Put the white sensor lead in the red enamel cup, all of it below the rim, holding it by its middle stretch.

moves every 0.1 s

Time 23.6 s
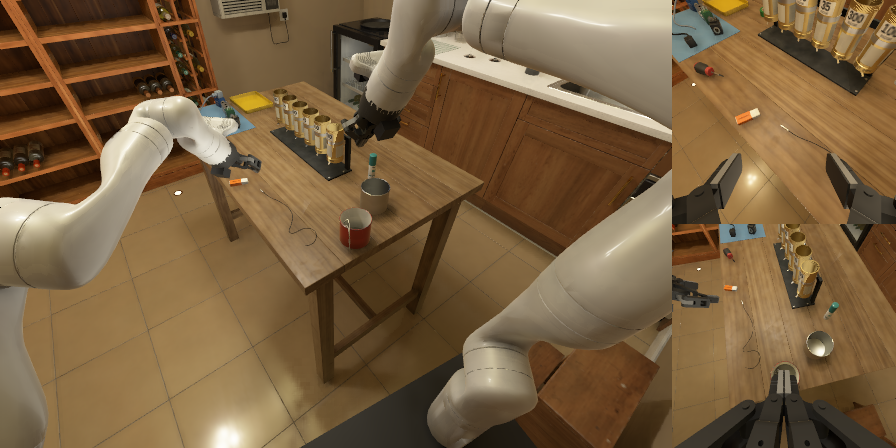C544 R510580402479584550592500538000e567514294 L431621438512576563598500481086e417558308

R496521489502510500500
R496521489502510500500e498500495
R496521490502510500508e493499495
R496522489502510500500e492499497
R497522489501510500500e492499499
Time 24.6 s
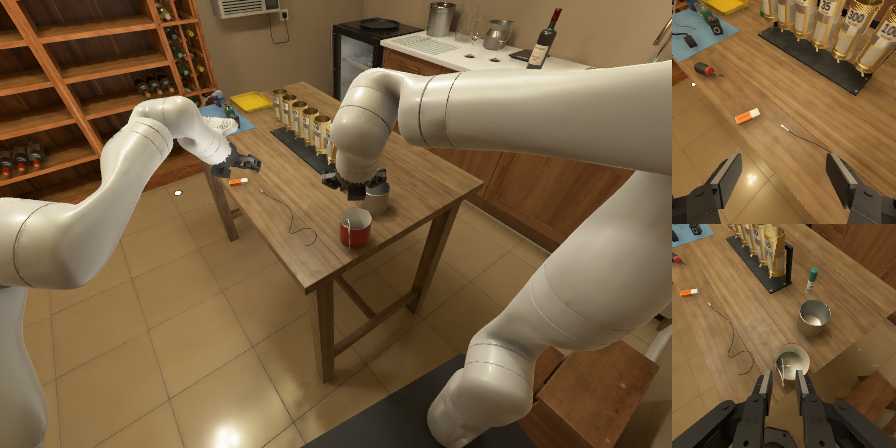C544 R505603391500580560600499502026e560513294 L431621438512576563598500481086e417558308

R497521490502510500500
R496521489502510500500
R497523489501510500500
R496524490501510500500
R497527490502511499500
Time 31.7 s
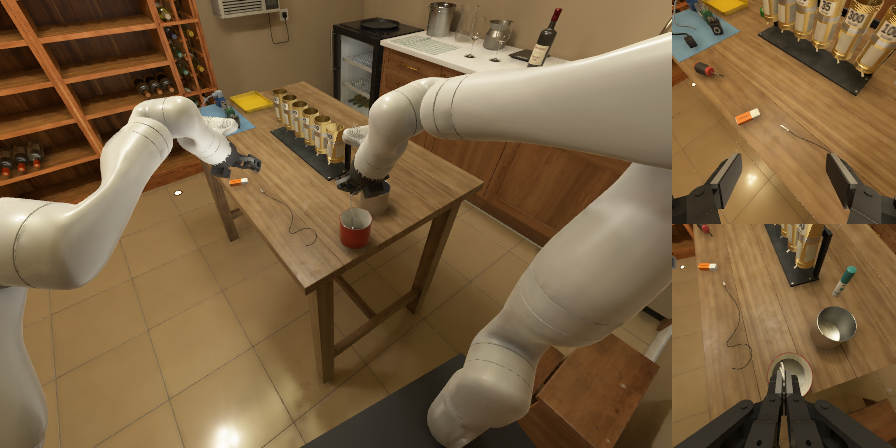C544 R507613400484584552595500530001e556513296 L430621438512576563598500481086e417558308

R482512484
R495511476499500500500
R513510474498500499500
R527510482497500499500
R530513492497500499500
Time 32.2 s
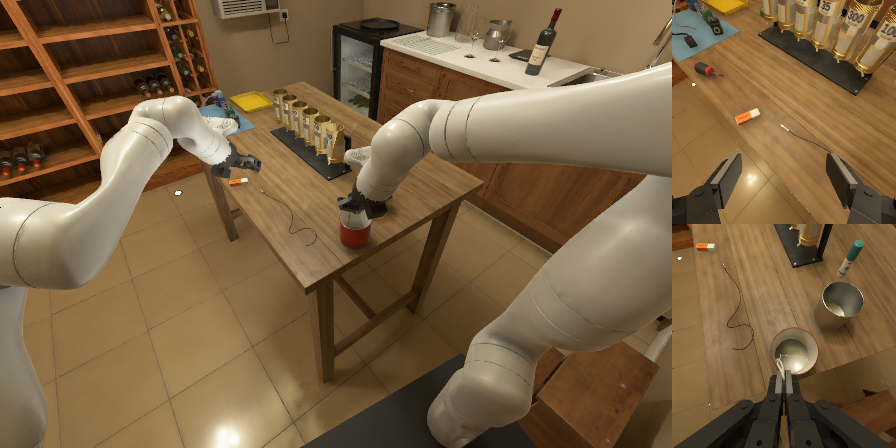C544 R509619390484586549595500530001e561513293 L431621438512576563598500481086e417558308

R527513505497500500500
R520512512497500500500
R515511518497500499500
R507512521498500499500
R500513525498500499500
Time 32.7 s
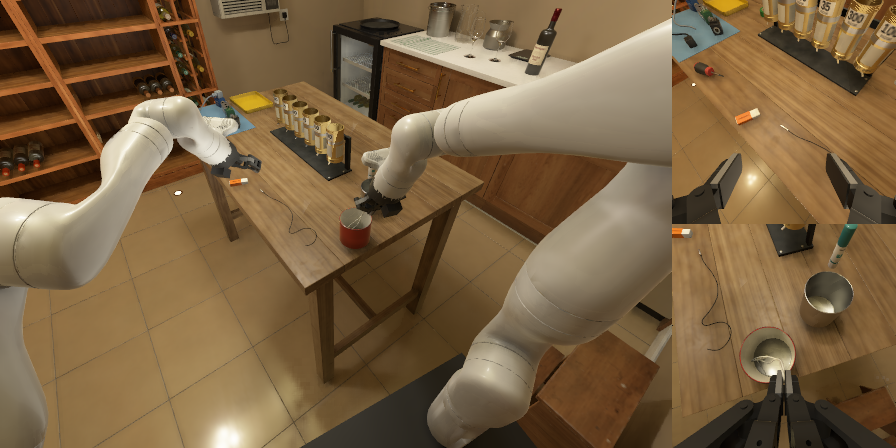C544 R519627398485588545595500531001e554513298 L431621438512576563598500481086e417558308

R491515525497500499500
R482517522497500499500
R476521511496500499500
R477524500496500499500
R486525493497500499500
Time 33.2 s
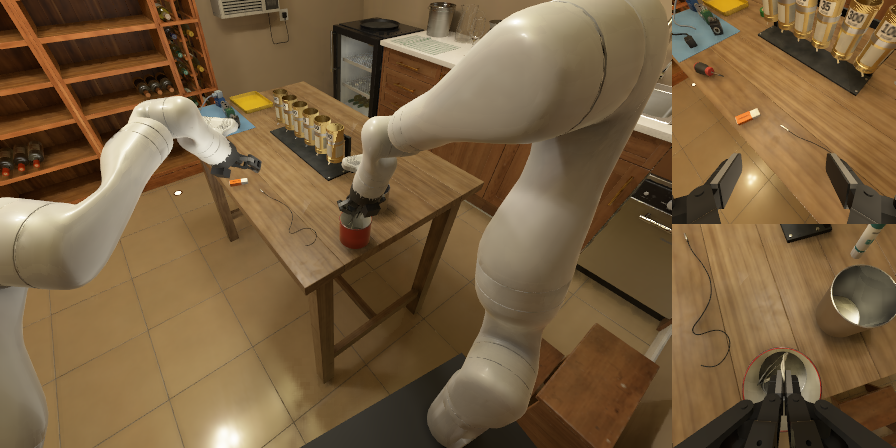C544 R509638405487592538595500531001e536517313 L431621438512576563598500481086e417558308

R499523492498500499500
R505515495
hold
hold
hold
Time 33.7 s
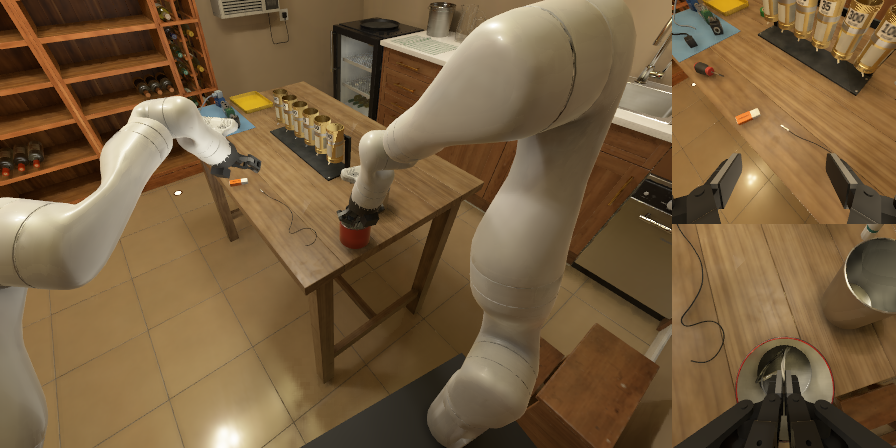C544 R510643403488592537595500530001e534518316 L430621438512576563598500481086e417558308

R500500500500500500515
hold
hold
hold
R500500500500500500503
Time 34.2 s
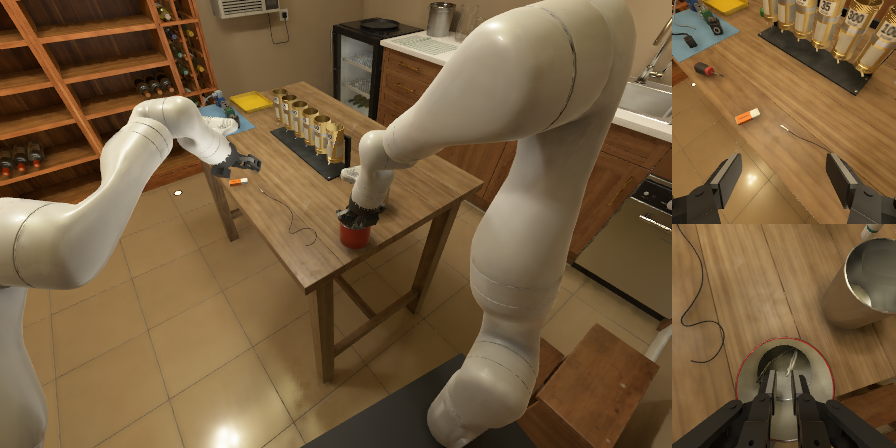C544 R510643403488592537595500530018e534518316 L431621438512576563598500481086e417558308

R501494499
R501486498500500500503
R500476498
R500471497500500500523
R502465495503500501500
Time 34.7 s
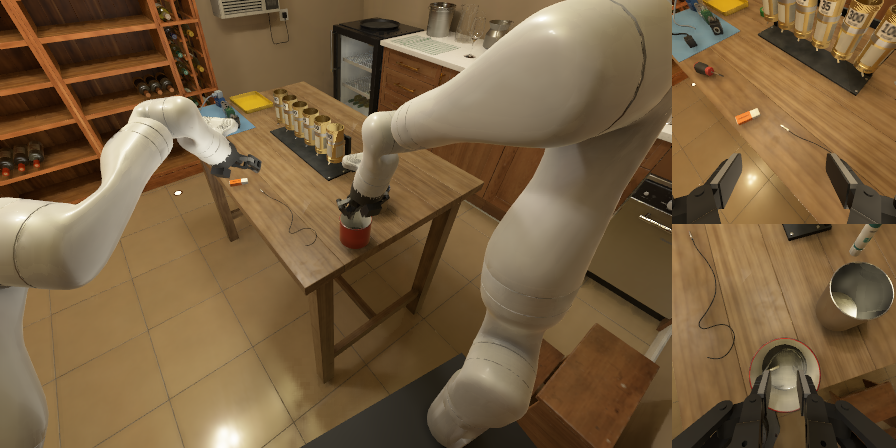C544 R511632402488592538595500530035e539516310 L431621438512576563598500481086e417558308

R503464492505500502540
R504462489507500502531
R504461489509500502532
R503467490508500502500
R502477493506500502500
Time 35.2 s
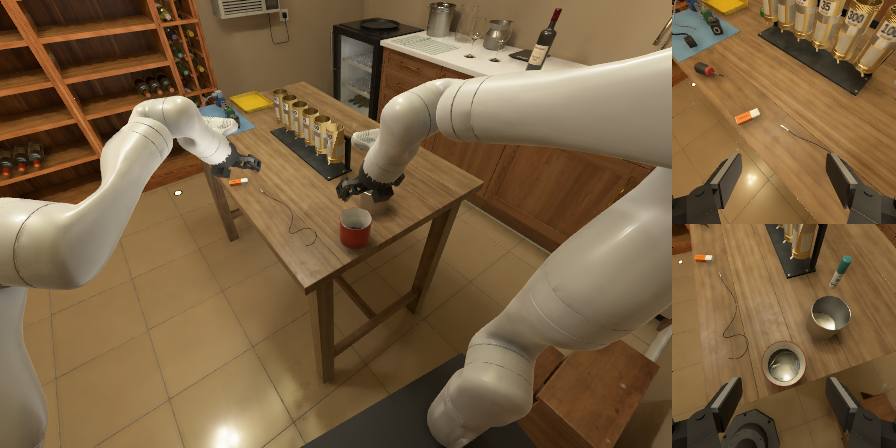C544 R513612396484585550595500531085e561513294 L431621438512576563598500481086e417558308

R500488496
hold
R500500500
hold
hold
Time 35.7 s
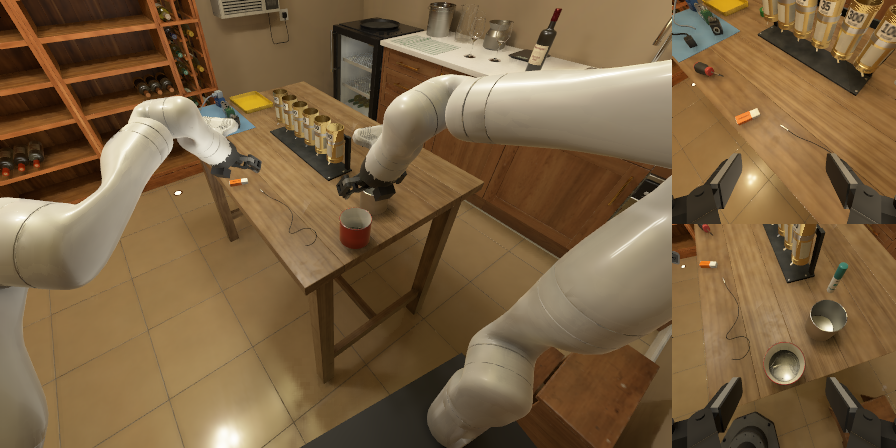C544 R513610395483584552595500531085e565514292 L431621438512576563598500481086e417558308

hold
hold
hold
hold
hold
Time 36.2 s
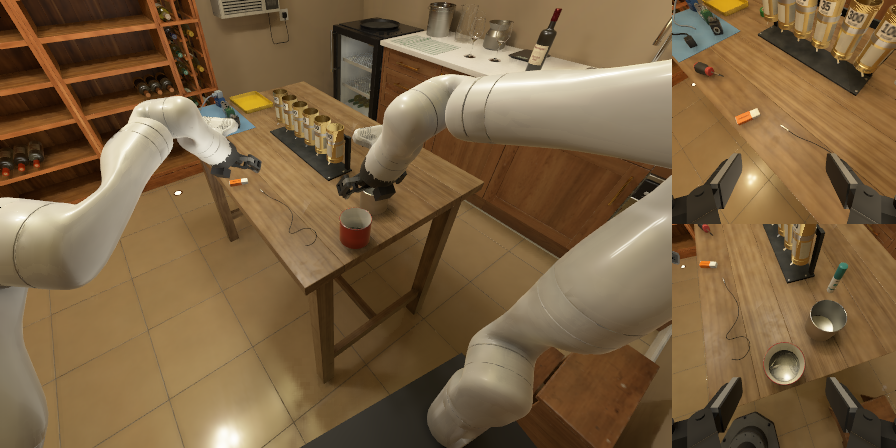C544 R513610395483584552595500531085e564514292 L431621438512576563598500481086e417558308

hold
hold
hold
hold
hold
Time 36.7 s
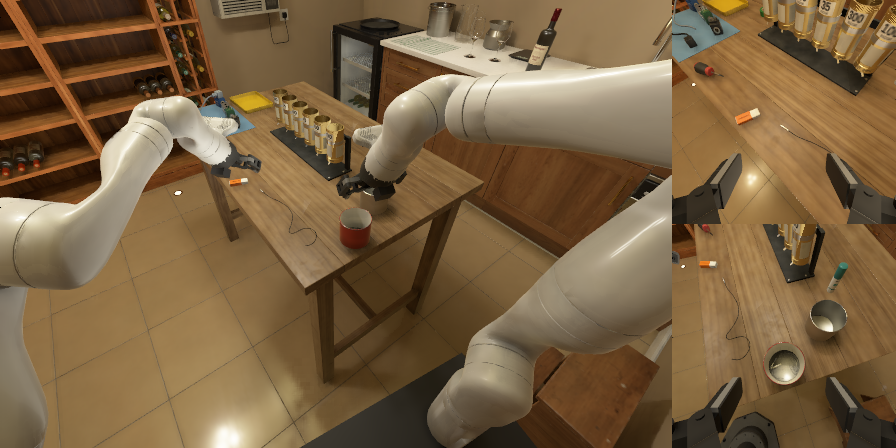C544 R513610395483584552595500531085e564514292 L431621438512576563598500481086e417558308

hold
hold
hold
hold
hold
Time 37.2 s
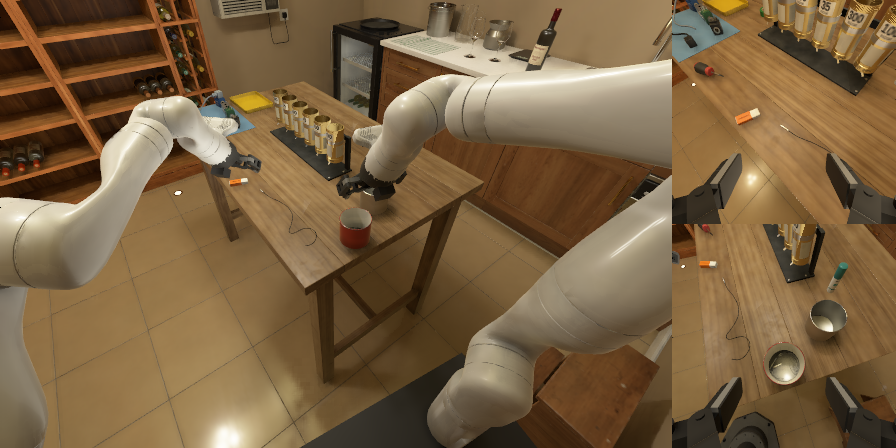C544 R513610395483584552595500531085e564514292 L431621438512576563598500481086e417558308

hold
hold
hold
hold
hold
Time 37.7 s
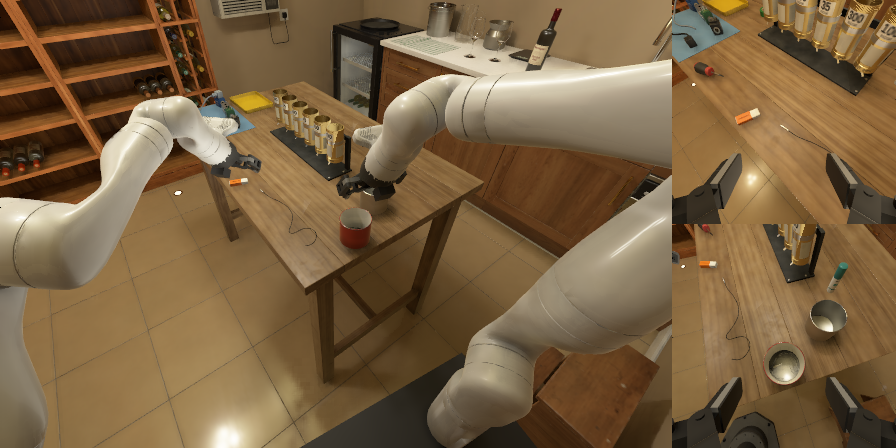C544 R513610395483584552595500531085e564514292 L431621438512576563598500481086e417558308

hold
hold
hold
hold
hold
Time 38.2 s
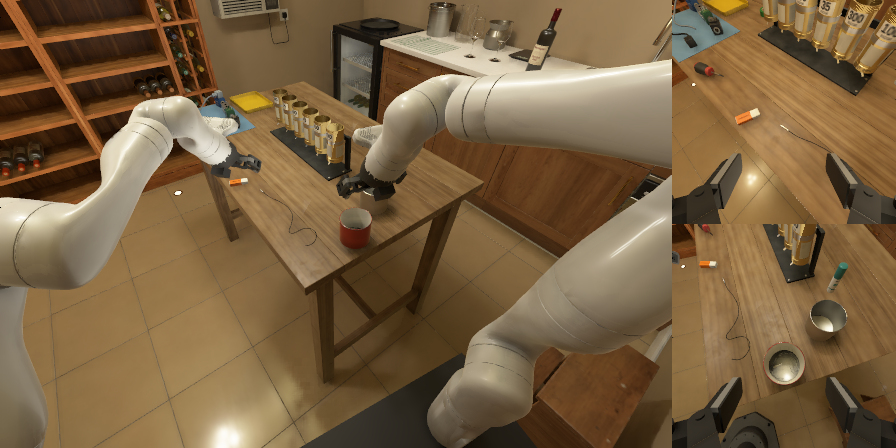C544 R513610395483584552595500531085e564514292 L431621438512576563598500481086e417558308

done
